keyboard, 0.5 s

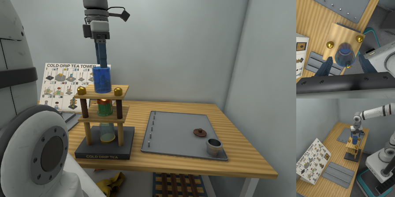R -156 74 516, 0 100 0, 41 0 -91, 72. Base. Camera 414, 1 37 93, 100 -2 0

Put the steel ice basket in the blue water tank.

> d98 f13 s10 q2 z4
